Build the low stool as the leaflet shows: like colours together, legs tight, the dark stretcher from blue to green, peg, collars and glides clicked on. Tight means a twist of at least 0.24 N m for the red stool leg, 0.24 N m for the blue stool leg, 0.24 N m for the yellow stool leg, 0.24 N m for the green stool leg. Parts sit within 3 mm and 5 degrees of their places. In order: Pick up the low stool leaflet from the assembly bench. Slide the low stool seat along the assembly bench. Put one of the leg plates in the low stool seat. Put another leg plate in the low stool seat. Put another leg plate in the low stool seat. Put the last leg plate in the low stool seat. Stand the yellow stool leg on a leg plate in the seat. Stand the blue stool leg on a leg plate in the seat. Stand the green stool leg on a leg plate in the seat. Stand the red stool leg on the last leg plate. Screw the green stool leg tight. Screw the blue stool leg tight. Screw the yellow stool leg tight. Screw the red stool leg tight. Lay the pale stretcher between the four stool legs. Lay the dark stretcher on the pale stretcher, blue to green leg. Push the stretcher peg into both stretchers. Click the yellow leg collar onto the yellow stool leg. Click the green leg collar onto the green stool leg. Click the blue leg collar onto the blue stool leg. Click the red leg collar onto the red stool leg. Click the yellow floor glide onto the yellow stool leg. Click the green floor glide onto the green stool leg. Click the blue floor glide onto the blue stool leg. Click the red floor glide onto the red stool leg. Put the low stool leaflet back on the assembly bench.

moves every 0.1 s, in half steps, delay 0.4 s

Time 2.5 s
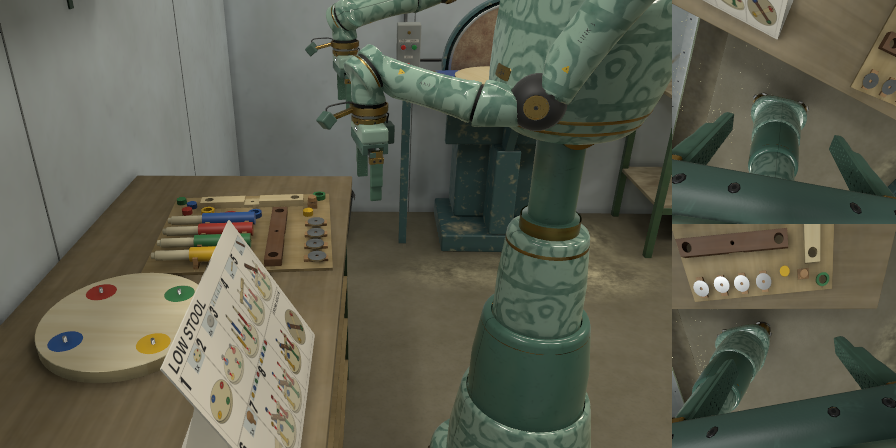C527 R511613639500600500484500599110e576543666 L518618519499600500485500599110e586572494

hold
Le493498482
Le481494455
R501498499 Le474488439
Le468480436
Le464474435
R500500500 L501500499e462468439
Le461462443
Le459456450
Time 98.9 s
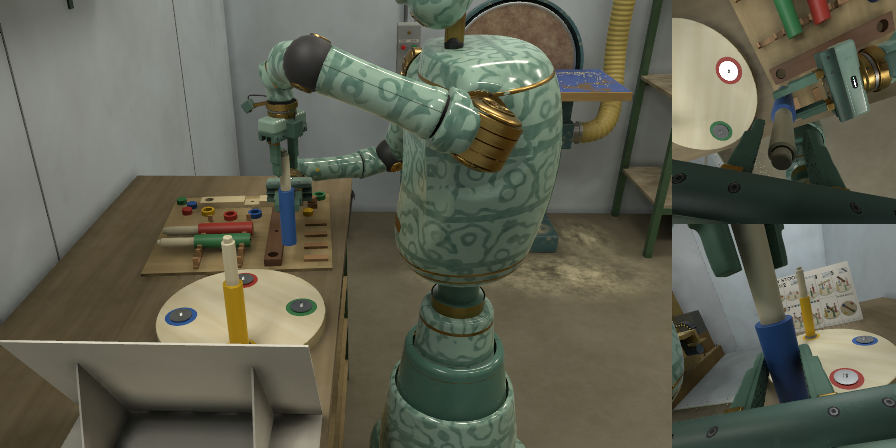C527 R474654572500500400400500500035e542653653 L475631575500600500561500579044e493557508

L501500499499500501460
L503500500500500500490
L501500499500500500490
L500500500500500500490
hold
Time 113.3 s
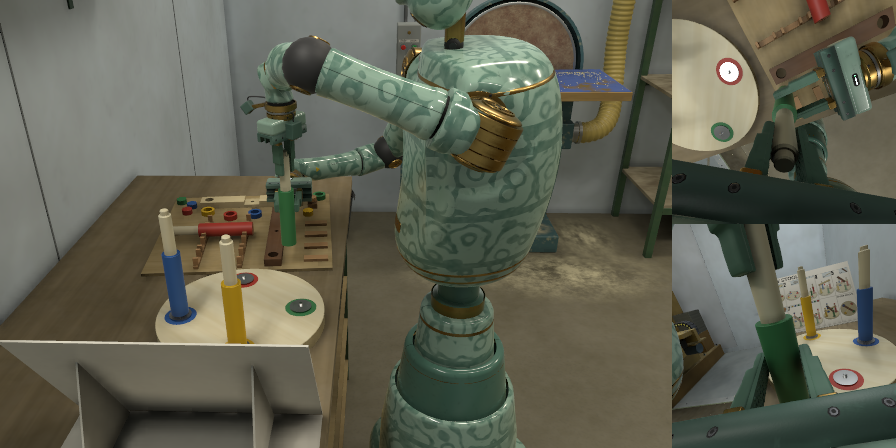C527 R474654572500500400400500500035e541651656 L474632574501600500563499578023e493558507

hold
R500498511 L503498492500492500500
R500498531 L504498479499476501500
R501500547 L507500459499452501500
R502500551 L512502438500426500500
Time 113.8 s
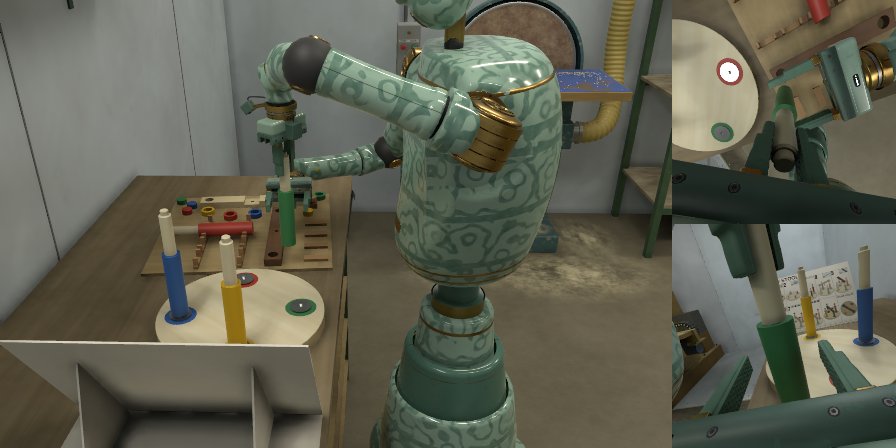C527 R474654572500500400400500500076e541651656 L474632574500600500563500578023e493558507

R494502540506498500471 L512502421500410500500e523446449
R483508522520498500500 L512502412500400500500e523452441
R466516517540504498500 L515502410500394500500e519468434
R449524519558514493500 L514502408499392499500e520474429
R438528525565526489500 L514504408499392499500e520482429
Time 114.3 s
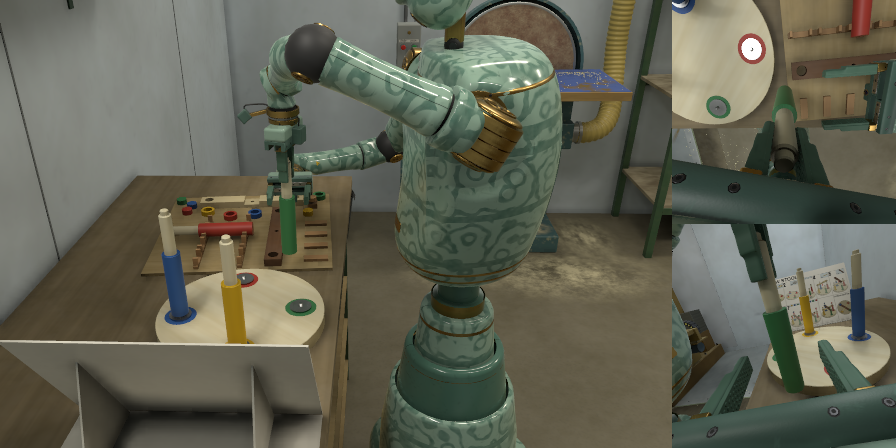C527 R474654582500501400400500500076e542648660 L476632563500600500523500597023e495552501

R436526529567540485500e462448532 L515504410497394500500e529474438
R439524529562548484500 L515502412499398501500
R442522532560552484500 L514500417499402501500
R443520533558554477500 L512500429500416500500
R445518535554554469500 L509502449499440499500
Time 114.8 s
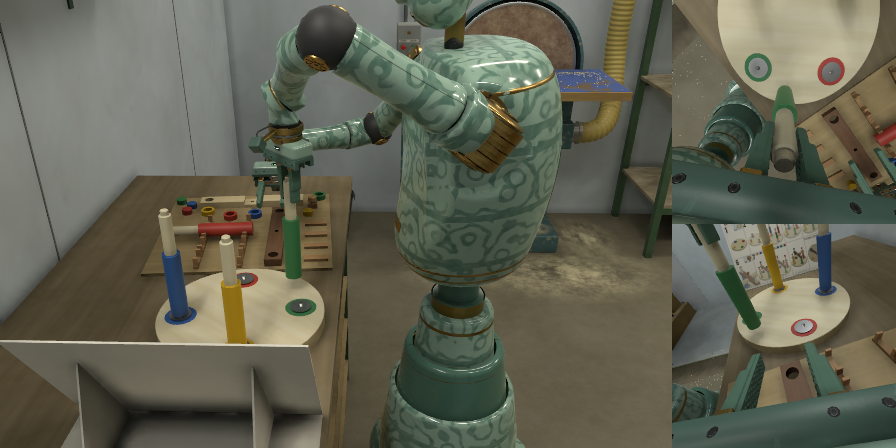C527 R463659587492540409401503510047e533638668 L479633541500600500437500578023e501543482

R446518533551554464500 L505500470499466499500
R452518533547554457500
R454514531543554455500 L500498500499498501500
R453512529537556458500 L500500500
R446512528527562468500
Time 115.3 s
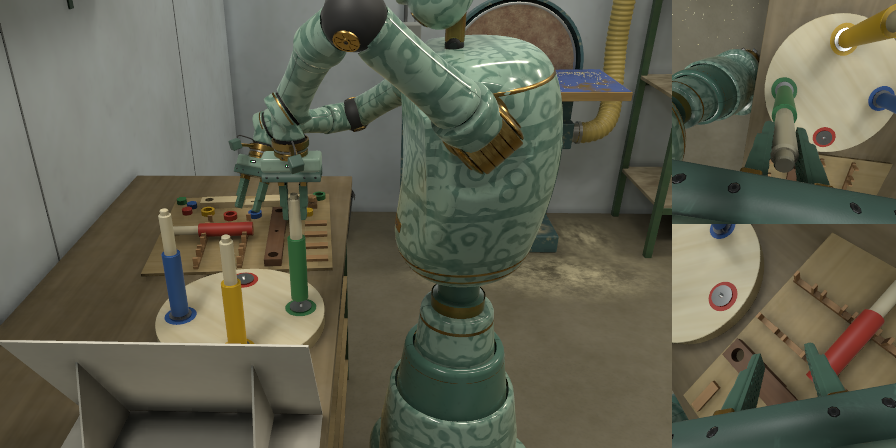C527 R447666596473584453418505556047e517627668 L483634521501600500400501507023e510534473

R438512528514570480500
R443512522506564492500
R456510515501550496500
R474506508500530500500
R490502501
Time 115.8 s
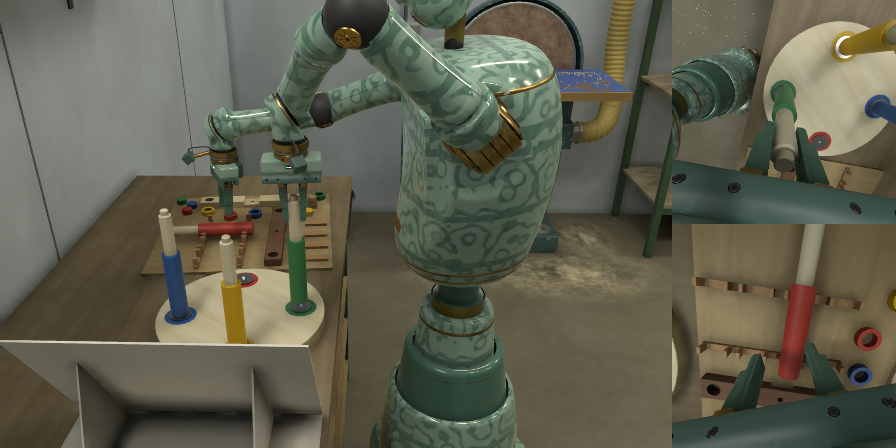C527 R433670605496600496461502592047e495618648 L483635520501600499400501501023e511533473

hold
hold
hold
L501500504
L503504509
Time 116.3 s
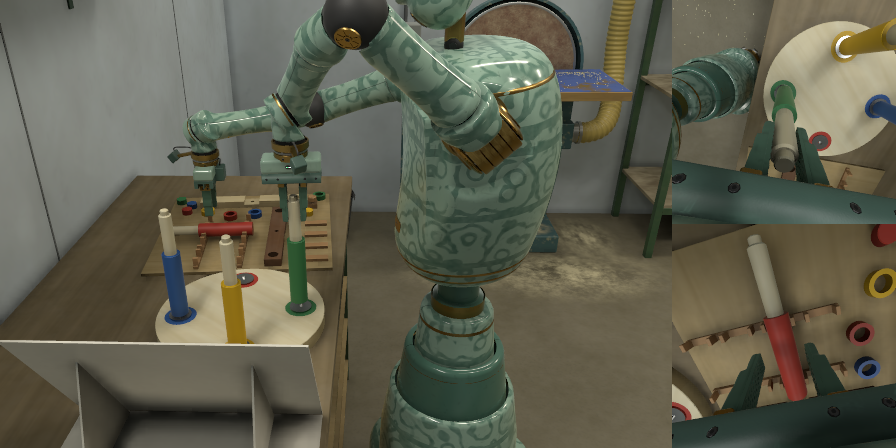C527 R422672609499600500499500600047e489615639 L483635520501600499400501502023e511533473

L503506509
L503504509
hold
hold
hold
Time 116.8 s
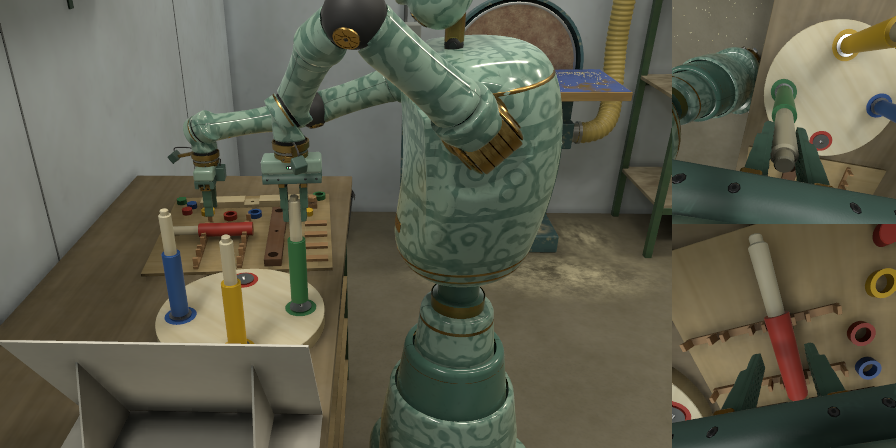C527 R422672609499600500499500600047e489615639 L483635521501600499400501502023e511534474

L500504500
L500510500
L501512499
L501512499
hold
hold
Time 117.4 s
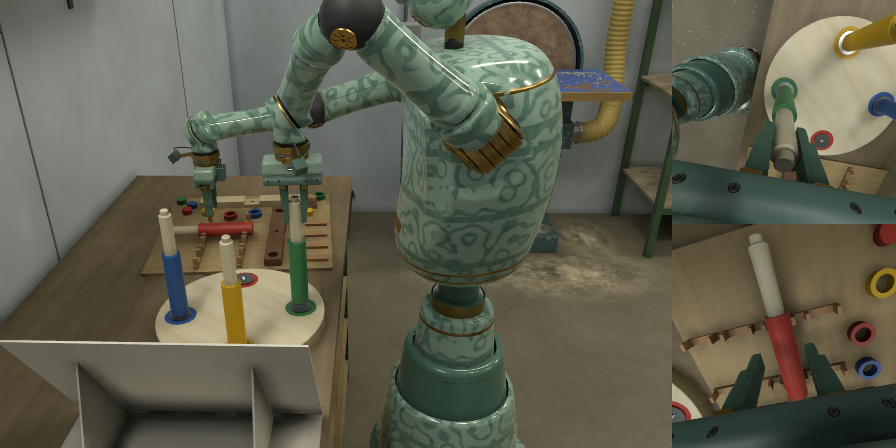C527 R422672609499600500499500600047e489615639 L483637522501600500400501502023e510534475

hold
R504514499500498497500 L501502501501546499500
R510528499500496497500 L501502501500592497500
R507542499 L501502501500610497500
R503548500 L500502503501610496500e479558447
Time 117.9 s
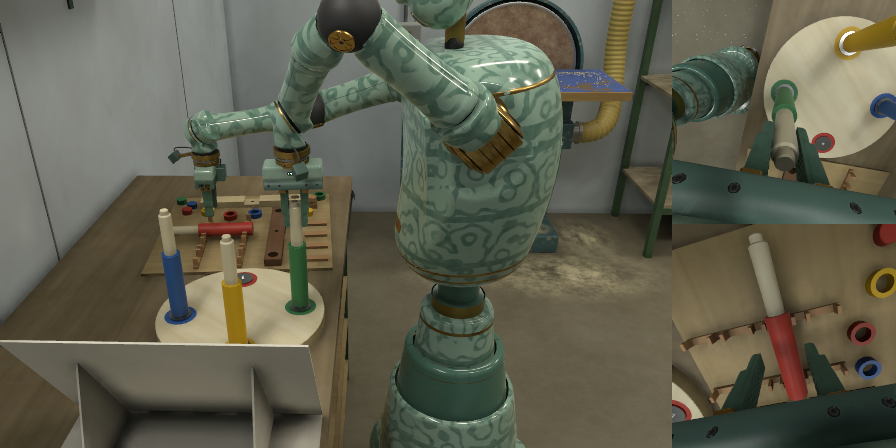C527 R422672609499600500499500600047e489615639 L483639522500600500400501502023e509535475

R501548501 L500502503501608496500e479566447
R500540503 L499502501501610496500
R500528500 L499502501501612496500
R500518500 L499502504499610496500
L499502504500610497500
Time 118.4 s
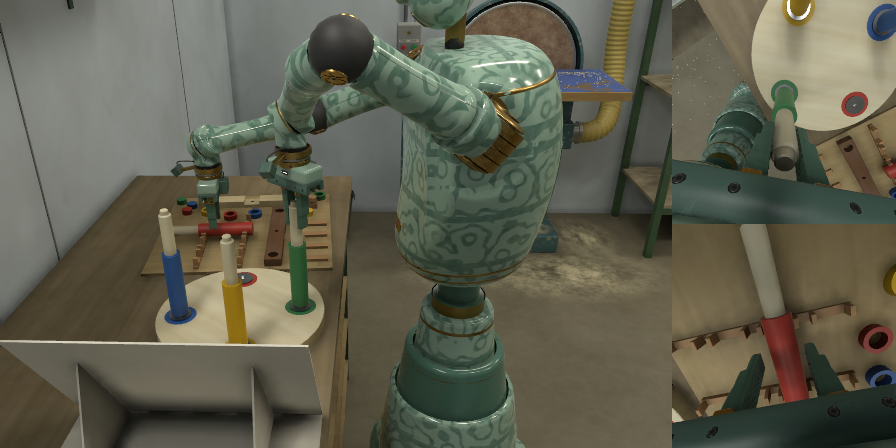C527 R424682608501600500497500600047e490618637 L483638522500600499436500577023e505544466

R499502501500500500460 L499502504500608497500
R499500501500500500460 L499502504500610497500
R500500500500500500462 L499502504500610497500
L500502506500608497500
R500500503 L500502506500610497500
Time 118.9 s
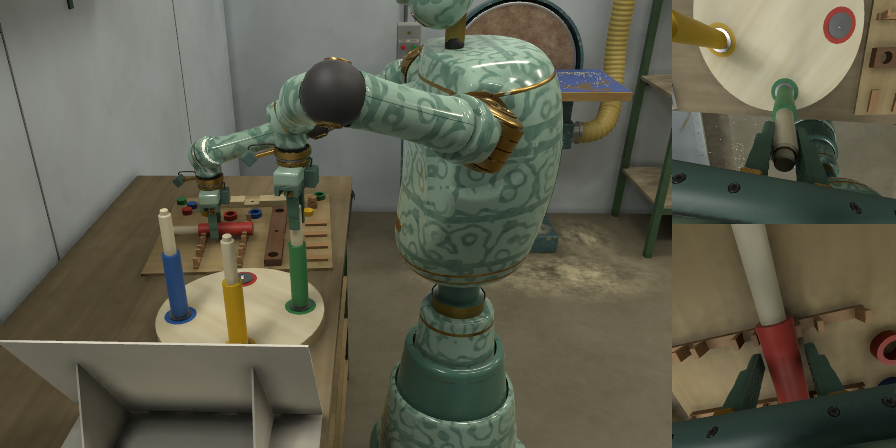C527 R424688608500600500497500600047e490621634 L483638521500600500534500594023e502557458

L501502504501610499500
L501502504503608497500
L503502506501610496500
L504502504501612496500
L506502506501610496500
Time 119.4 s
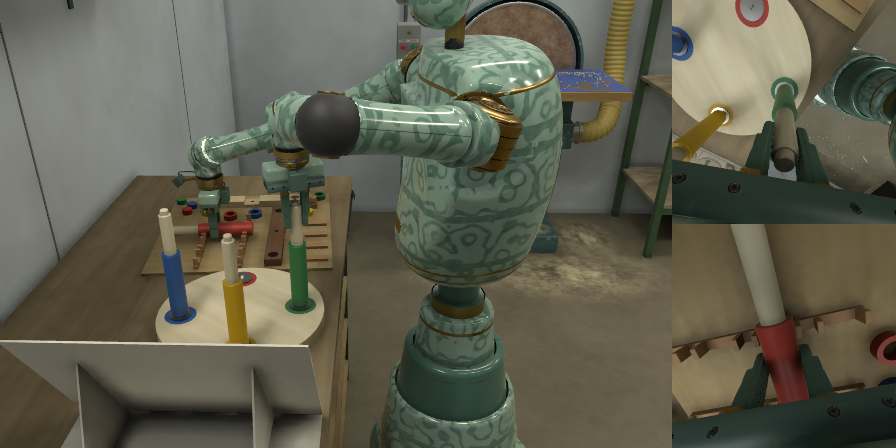C527 R424688608501600500497500600035e490621634 L483638521500600499598500518023e501567454

L506502506501610496500
L507502504501612496500
L507502504500612494500
L507502504500610494500
L508502503500610497500
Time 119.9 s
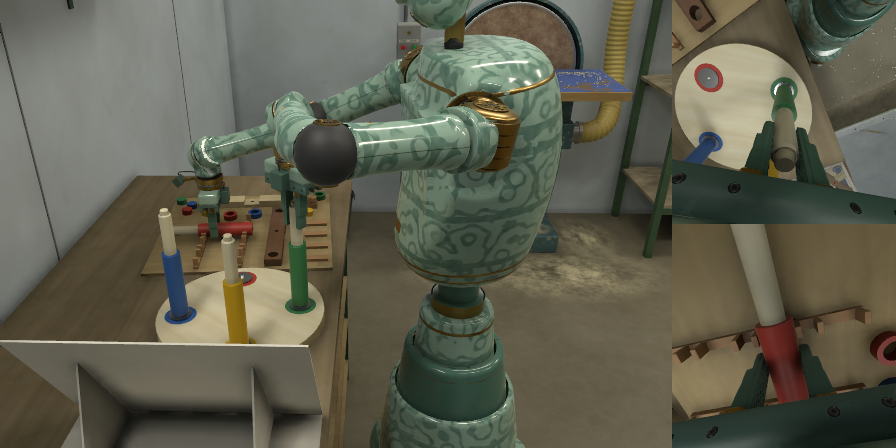C527 R424688608501600500497500600035e490621634 L482638521499600499566500425023e500576452

L507502501500612497500e499544504
L507502501500612497500
L507502501500610497500
L507500501500604497500
L506496500500564497500
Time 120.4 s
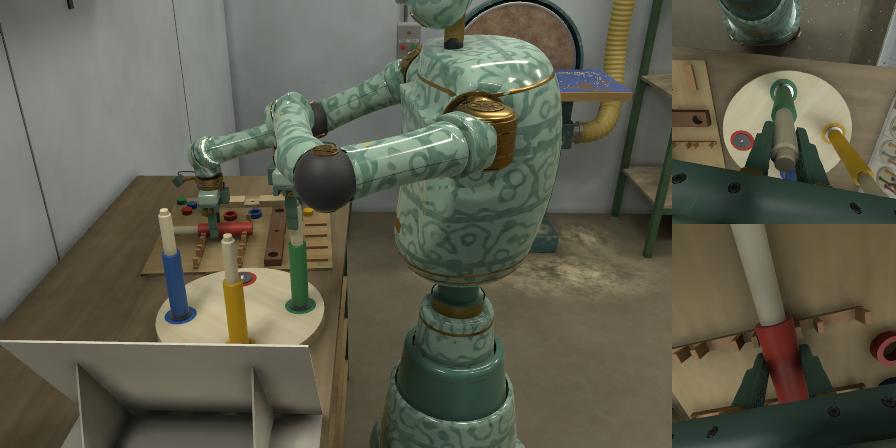C527 R423688608501600500497500600035e490621634 L482639522500600500478500402023e499586452

L506494500500524497500
hold
hold
L503498500500500500500
hold
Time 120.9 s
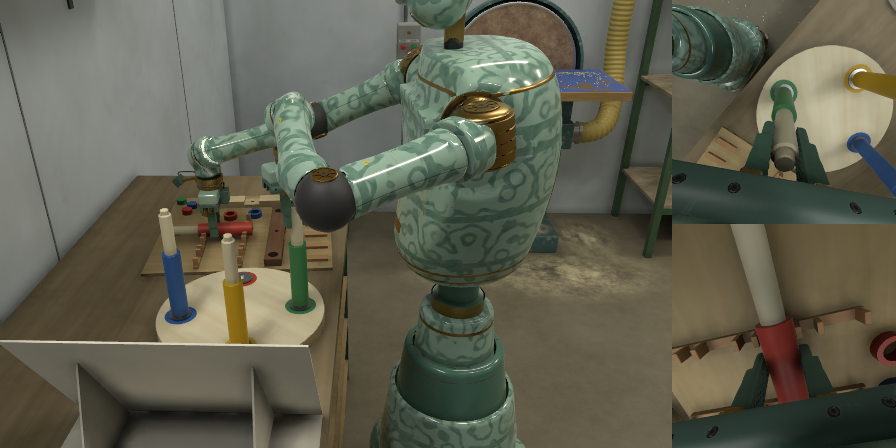C527 R423688608501600499497501600035e490621634 L482639522500600500410500456023e499595453

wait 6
R501498501 L501498501500500500521
R501486501
R503472503 L503494500
R501460501 L504474499
R503454497500498500500 L503448500
R513456493500490500500 L501426499
R524462488500478500500 L501418501500496497500
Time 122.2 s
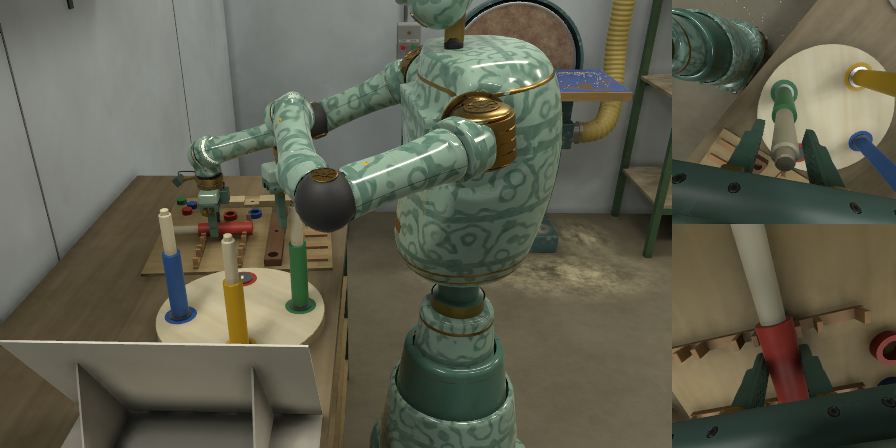C527 R424688608501600500497500600035e490621635 L482639522500600499409500458044e499595453

R540468478500460500500 L500438508500482497500
R551474469499446501500 L498460518500464500500
R553480465491444508500 L495478530499438501500
R551484464486446517500 L495486541499416501500
R546486466477450525500 L494492548499404501500
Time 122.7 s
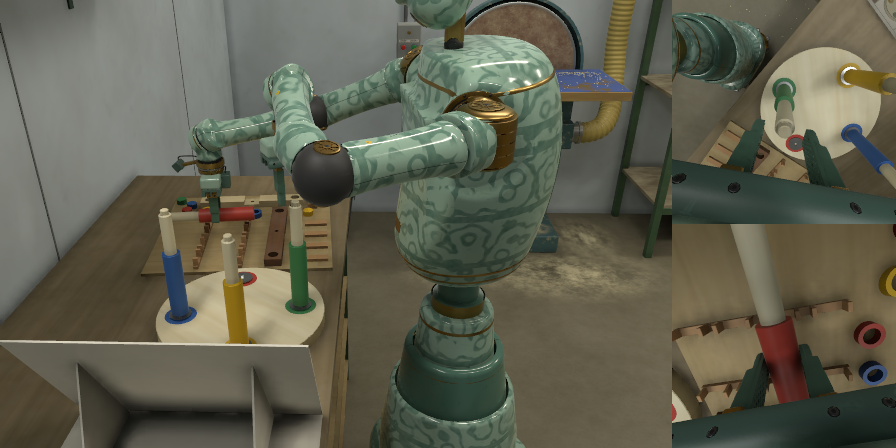C527 R425677608500600500492500600035e491618640 L483626522500600500409500458044e499583453

R541486465470454532500 L492496549500400500500
R537484464466456536500 L494498548501400501500
R537482464463456536500 L494496548500396503500
R540482464462458532500 L492496549500396503500
R541482462459458529500 L492498549500398503500
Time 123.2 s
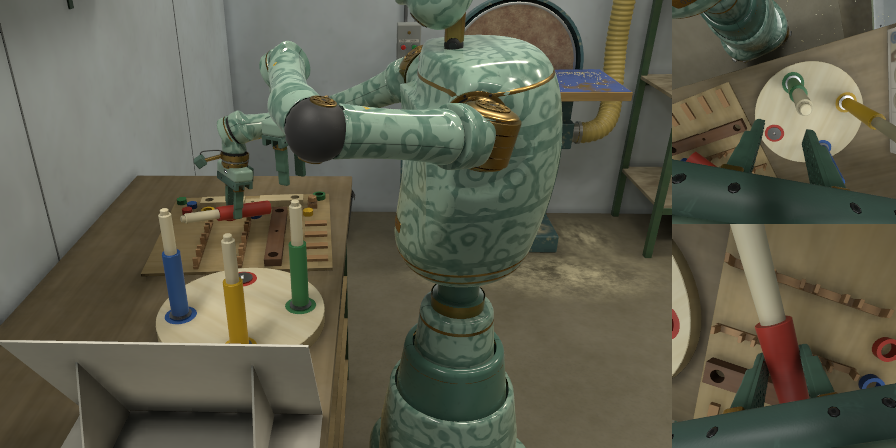C527 R439670598488599488442503581035e500622653 L481617531501600499454500411044e496569461

R544480462455458525500 L492498549500398500500
R546478464452458519500 L492496547500398500500
R547478465450458515500 L492496547500398503500
R548478467449460514500 L492496549500398503500
R548476467448464515500 L492496549501398501500
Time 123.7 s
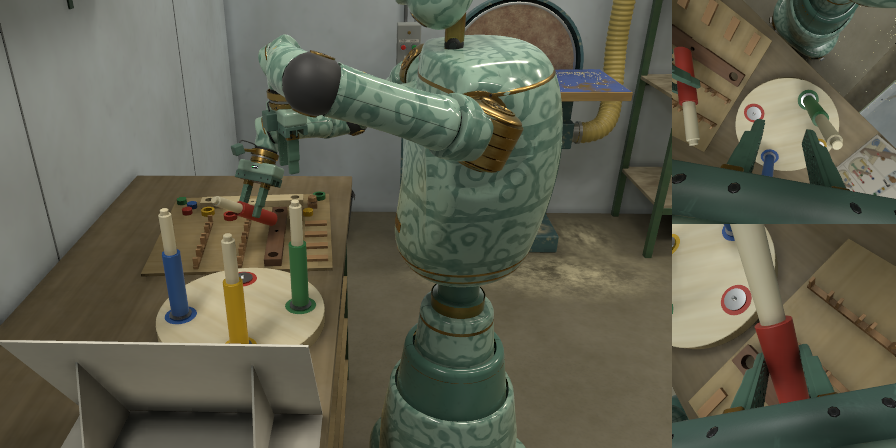C527 R449666589473583452416504554035e518630666 L479617543500600500539500408044e495556475

R550474468446468514500 L492496549501398501500
R550474468446478508500 L492496547500400503500e507490555
R548474469446486505500 L494498548499398501500e497510548
R537480478458494502500 L495500547500400500500e488524539
R524486485470498501500 L494498542501410501500e488526531
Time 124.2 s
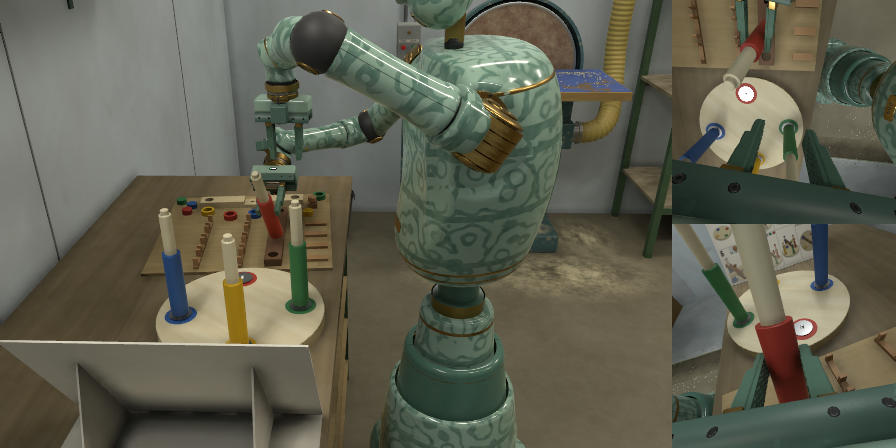C527 R463660579491543410401503512035e529637667 L477617558500600500600500491044e499545492

R511492492 L495498532501432501500e494518523
R504496496 L498498521501456501500e496512518
R501498499500500500500 L498498510501478501500
hold
L501500499500500500500
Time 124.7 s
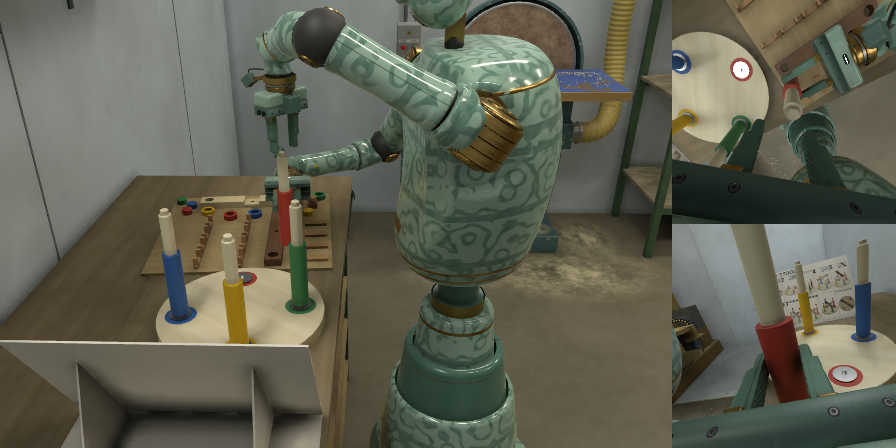C527 R474654572500502400400500500035e539648658 L475616571500600499566500575044e498547505

hold
hold
L501506501
L503516503e490518498
L503532503e483532497
L500544503e482538498
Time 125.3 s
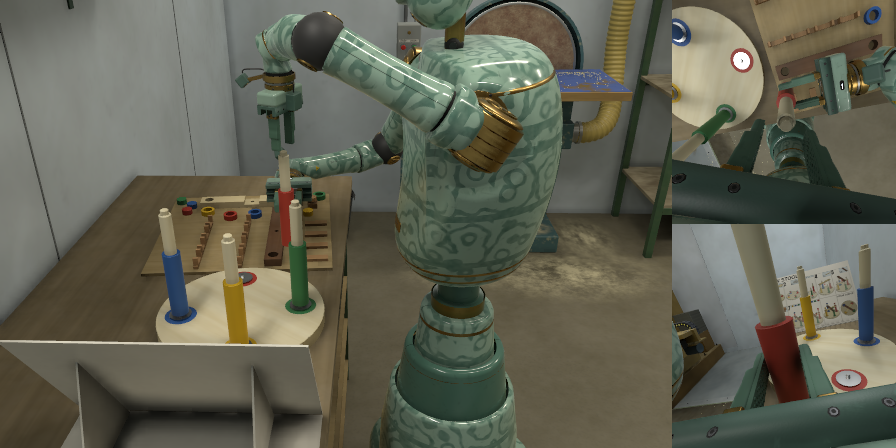C527 R474654572500500400400500500035e539649658 L475616574500600500549500587044e498548507

L501550501e486532503
L501550501
L501540501
L501524499
L501510499
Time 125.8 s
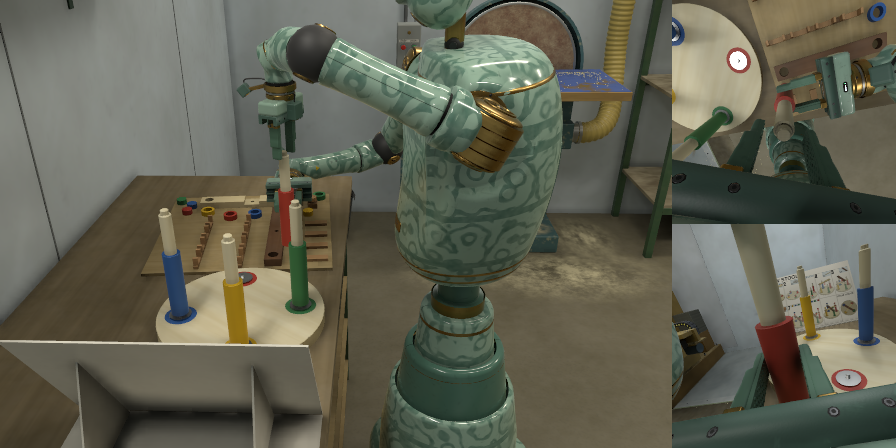C527 R474654572500501400400500500035e539649658 L475623575500600500549500587044e495554507

hold
hold
L501500499500500500460
L501500499500500500460
L500500500500500500468
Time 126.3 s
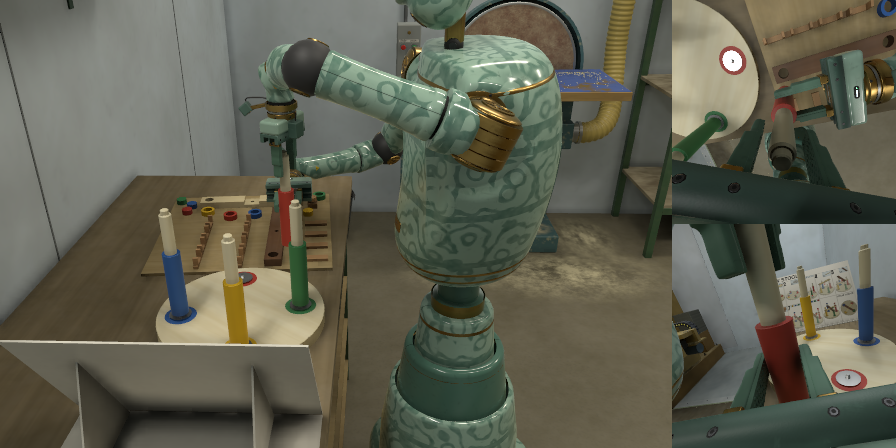C527 R474654572500500400400500500035e539649658 L475632575500600500549500587044e493559507

hold
hold
hold
hold
hold
L501500499
